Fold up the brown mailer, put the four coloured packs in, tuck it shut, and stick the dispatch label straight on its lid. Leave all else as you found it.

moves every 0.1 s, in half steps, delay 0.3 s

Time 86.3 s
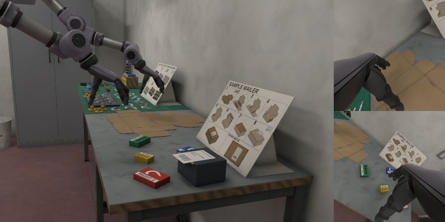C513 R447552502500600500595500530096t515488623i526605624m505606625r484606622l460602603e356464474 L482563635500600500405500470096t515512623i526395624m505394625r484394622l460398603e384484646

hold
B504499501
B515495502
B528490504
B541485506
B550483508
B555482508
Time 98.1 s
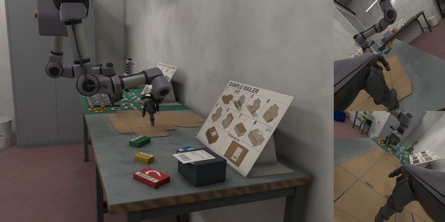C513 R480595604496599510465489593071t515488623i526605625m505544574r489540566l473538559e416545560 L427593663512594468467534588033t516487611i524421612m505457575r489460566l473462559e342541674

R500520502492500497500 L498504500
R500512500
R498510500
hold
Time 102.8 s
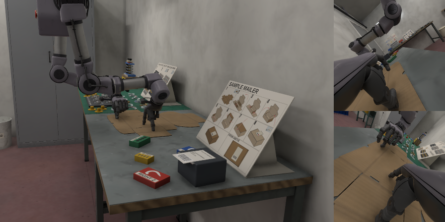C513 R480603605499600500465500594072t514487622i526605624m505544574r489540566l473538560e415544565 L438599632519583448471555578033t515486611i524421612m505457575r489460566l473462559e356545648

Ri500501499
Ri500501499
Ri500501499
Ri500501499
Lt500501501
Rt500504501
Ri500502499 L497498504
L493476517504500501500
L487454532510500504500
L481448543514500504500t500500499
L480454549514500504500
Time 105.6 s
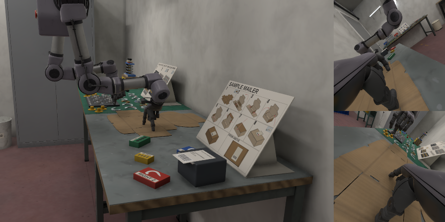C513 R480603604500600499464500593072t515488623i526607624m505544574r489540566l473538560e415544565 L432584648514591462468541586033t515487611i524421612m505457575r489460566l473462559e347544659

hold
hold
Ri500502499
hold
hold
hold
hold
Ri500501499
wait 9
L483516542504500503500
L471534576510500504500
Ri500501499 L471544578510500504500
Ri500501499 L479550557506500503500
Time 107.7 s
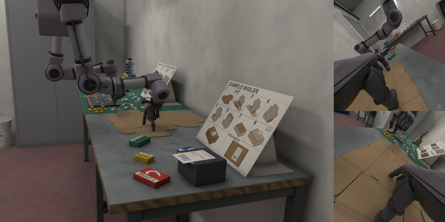C513 R481603604500600499464501593072t515488622i526607624m505544574r489540566l473538559e416544565 L432584648514591462468541586033t515487611i524421612m505457575r489460566l473462559e347544659

Rt500505502 L487556532504500501500
L492560511
L496548499
Rt500504501 L498530498
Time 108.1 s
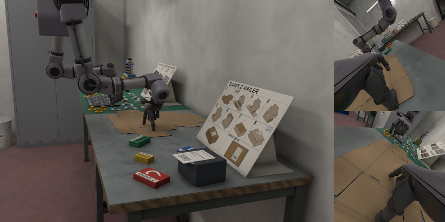C513 R481603604500600499464501593072t515488622i526607624m505544574r489540566l473538560e415544565 L427593662512594467467535588034t515487611i524421612m505457575r489460566l473462559e343541673

L501512496
L502506490t500500501
Ri500503498 L502504486
L502504486
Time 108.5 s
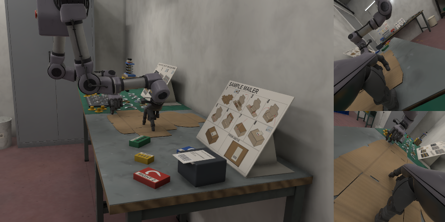C513 R480603605500600500464500593072t515488623i526606624m505544574r489540566l473538560e415544565 L427603664512594468467534588033t516487610i524421612m505457575r489460566l473462559e346542671

L502504490
Lt499501502
hold
Ri500503498
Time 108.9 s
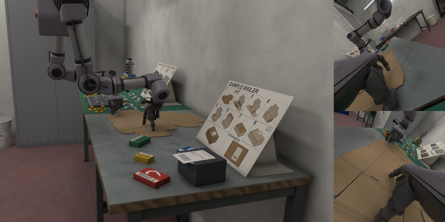C513 R480603605500600500464500593072t515488623i526607624m505544574r489540566l473538560e415544565 L427603662512594469467533588033t516486610i524421612m505457575r489460566l473462559e346543669

hold
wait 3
L498498498490500496500
L498492498483500493500t498500502
L498486498479500493500
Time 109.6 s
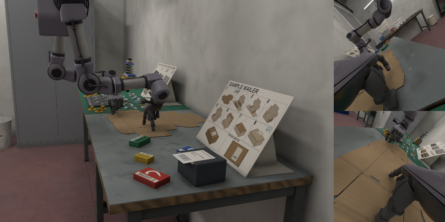C513 R480603605500600500464500593072t515488623i526607624m505544574r489540566l473538559e416544565 L428603662511594469467533589033t516487611i524421612m505457575r489460566l473462559e347543668

L501478496481500493500t499498500
L504464488485500495500t499496499
L508452477488500496500t499495499
L513450459t500494498
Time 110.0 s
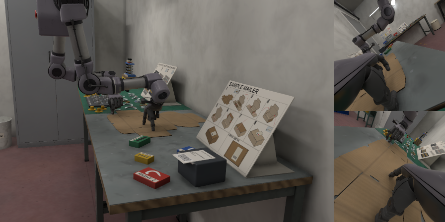C513 R480603605500600499464500593072t515488623i526607624m505544574r489540566l473538560e415544565 L427600661515590459469543584037t515490613i524421612m505457575r489460566l473462559e346542672

L519454444t500493498
L523470431494500499500t499493498
Ri500506497 L527488421
L525510421494502499500
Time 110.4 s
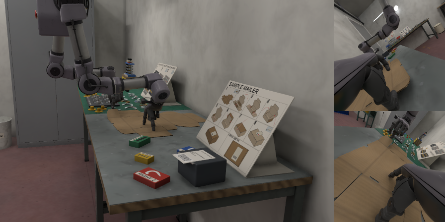C513 R481603605500600500464500593072t514487622i526605624m505544574r489540566l473538560e416544565 L429590657517588456469548582035t516489611i524421612m505457575r489460566l473462559e343541674

Ri501506497 L522526425494502497500t498506505
L518534440492500497500t499506503
Rt502503500 L514542452492500499500t499504502
L509546467494500499500t500504501
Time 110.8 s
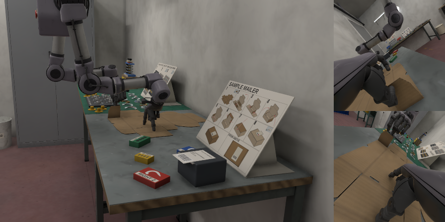C513 R481603604500600500464500593071t514489623i526607624m505544574r489540566l473538560e416544565 L435588642517587453470550581028t515482610i524421612m505457575r489460566l473462559e348544658

Rt503503500 L505544481496500497500
Rt503503501 L499528492t501502500
Rt503503501 L496510499498500500500
hold
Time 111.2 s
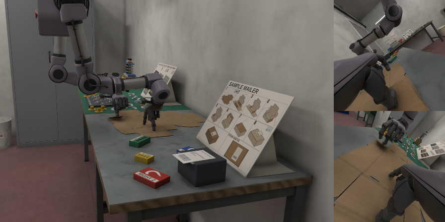C513 R481603604500600499464501593071t514489622i526607624m505544574r489540566l473538559e416544565 L439597632518584449471554579033t514487612i524421612m505457575r489460566l473462559e355545647

Rt503504501 Lt500503501
hold
hold
Rt504503501
Lt501504501
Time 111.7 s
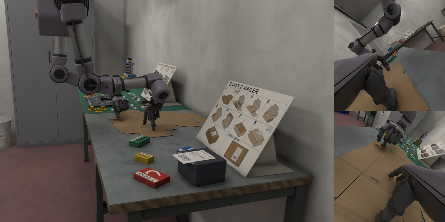C513 R481603604500600499464501593072t514488622i526607624m505544574r489540566l473538560e416544565 L439598632519584449471555579032t515486611i524421612m505457575r489460566l473462559e356545647

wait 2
Ri501505497
L494502501
L488482514504500503500t501504502
Rt504504501 L483458532508500503500
L481450543512498504500
L480452549514500504500t499500500
L477458553513500506500t499498499
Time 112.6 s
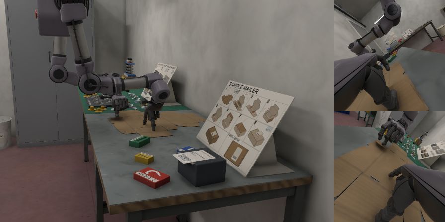C513 R481603604500600499464501593071t515489622i526607624m505544574r489540566l473538560e416544566 L438596634518585451471552580035t516489612i524421612m505457575r489460566l473462559e355545647

L477464553513500506500t499497499
L485480532t500498499
L492494513
L496500501
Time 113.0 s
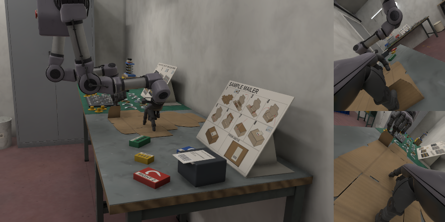C513 R481603604500600499464501593071t515489622i526607624m505544574r489540566l473538560e416544566 L434586645515590460468543585035t515488612i524421612m505457575r489460566l473462559e349545654

L498500502502500500500
Rt505504501
hold
hold
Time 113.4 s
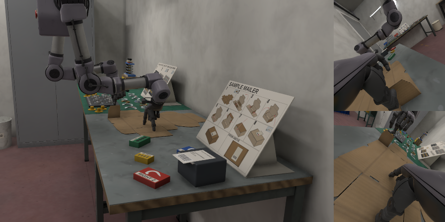C513 R481603604500600499464501593071t515489622i526607624m505544574r489540566l473538559e416544566 L433584647514591462468541586033t515487611i524421612m505457575r489460566l473462559e347544658

Ri501504498
L494502501
hold
L494502501
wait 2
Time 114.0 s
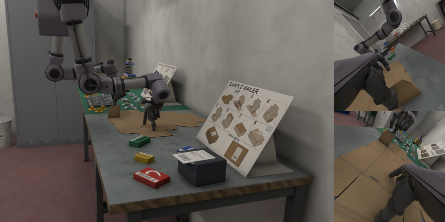C513 R481603604500600499464501593071t515489622i526607624m505544574r489540566l473538560e416544566 L433584647514591462468540586033t515487611i524421612m505457575r489460566l473462559e347544658

hold
hold
Ri501503498
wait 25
L516506541504500503500
L536514579508500503500
L550516591510500504500
L556518582508500503500
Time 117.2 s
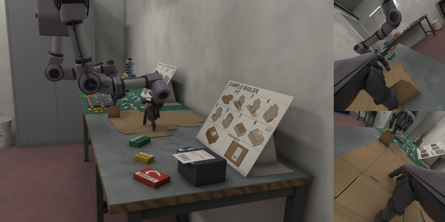C513 R481603604500600499464501593071t515489622i526607624m505544574r489540566l473538560e416544566 L433585648514592462468540586033t515487611i524421612m505457575r489460566l473462559e347544658

L569520564
L583520550
L592522543
L590522543
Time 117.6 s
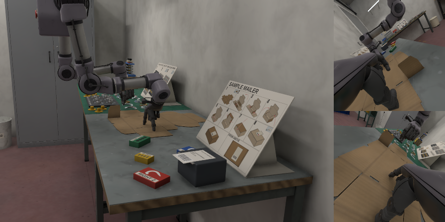C513 R481603605500600499464501593072t515488622i526607624m505544574r489540566l473538560e416544566 L444588667512594467468535588033t515487611i524421612m505457575r489460566l473462559e358544673

L592522543
Ri500503498 L585524540
L556536529
L524546516
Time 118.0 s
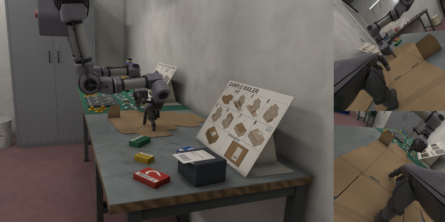C513 R481603605500600499464501593072t516489622i526607624m505544574r489540566l473538559e416544566 L465593676512594467468535588033t515487611i524421612m505457575r489460566l473462559e382542678

L503544507
L498530502
L499514496
L498508489
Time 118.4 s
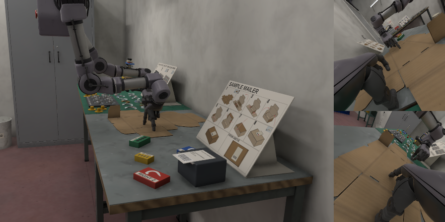C513 R481603605500600499464501593072t516489622i526607624m505544574r489540566l473538560e416544566 L476600681512594467468535588033t515487611i524421612m505457575r489460566l473462559e401534682

L498506486
L498506488
L496506487
Rt503505502 Lt499500501
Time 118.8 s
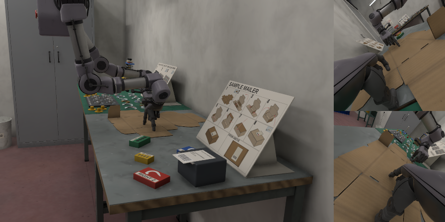C513 R481603605500600500464501593072t516488622i526607624m505544574r489540566l473538560e416544565 L477603681512594468467534588033t516486610i524421612m505457575r489460566l473462559e404533682

L496506489498500500500
Lt499499501
Rt503504501
L495508491
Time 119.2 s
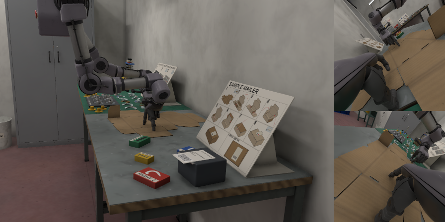C513 R481603605500600500464500593072t516487622i526606624m505544574r489540566l473538560e416544565 L477603680512594469467533589034t516488611i524421612m505457575r489460566l473462559e403534681

Rt503504501 Lt499498501
hold
Ri501505497
L495506491t498498501
L495500493488500498500
L495494495481500495500t498497501
L494488497479500493500
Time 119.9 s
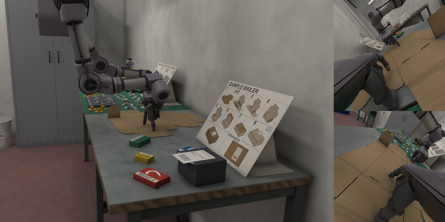C513 R481603605500600500464500593072t516488623i526606624m505544574r489540566l473538559e416544565 L477603680512595470467533589034t516488611i524421612m505457575r489460566l473462559e403534680

L497480493481500493500t500496499
Rt502503500 L500466486485500495500t501495499
L504454474488502496500t501494498
L509452457t502494498
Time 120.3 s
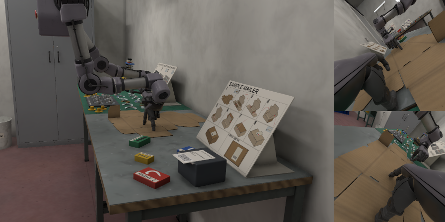C513 R481603605500600500464500593071t516489623i526607624m505544574r489540566l473538560e416544565 L477600680515590460468543584036t514489612i524421612m505457575r489460566l473462559e404533683

Rt502505501 L514456441494500499500t502494498
Rt501506502 L518474428t502495499
L517492420t502497501
Rt500506502 L515512419494500501500
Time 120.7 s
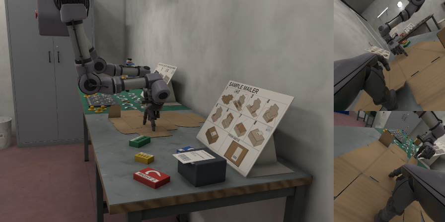C513 R481603605500600500464500593073t517487622i526607624m505544574r489540566l473538560e416544565 L479590676517588456470547583033t514486610i524421612m505457575r489460566l473462559e400534683

L514528423492500501500t501505504
Rt500504501 L518534438492500497500t501505503
L516542454494500497500t500505502
L507548467494500497500
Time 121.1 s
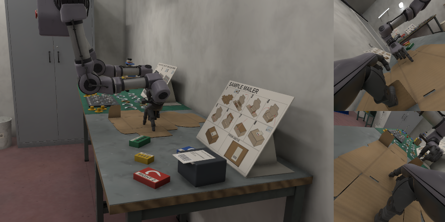C513 R481603605500600499465501594072t516488623i526607624m505544574r489540566l473538559e416544565 L484588660517587453470550581028t516482610i524421612m505457575r489460566l473462559e401537673

L503544480494500497500t500503501
L499528492t500502500
hold
Lt498503501
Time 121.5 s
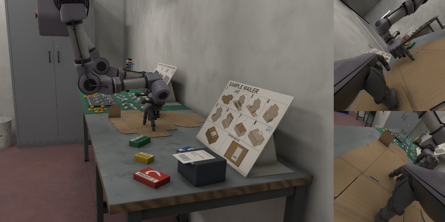C513 R481603604500600499465501594072t516489623i526608623m505544574r489540566l473538560e415544565 L488597651519584449471554579033t516487612i524421612m505457575r489460566l473462559e407535669

Rt500504500 Lt498503501
Ri500503498 L494508497
Lt497503501
Rt499504501
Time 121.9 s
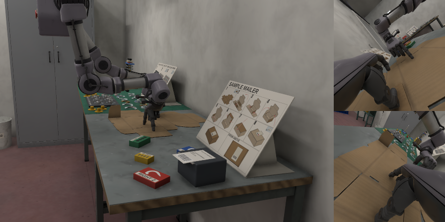C513 R481603605500600499465501594072t516489623i526608624m505544574r489540566l473538559e416544565 L488598651519584449471554579032t517486611i524421612m505457575r489460566l473462559e410533669

Lt497504501
Ri500503498 Lt497504501
Ri500503498 Lt496505501
hold
L494502501
L490482515502500500500t496505502
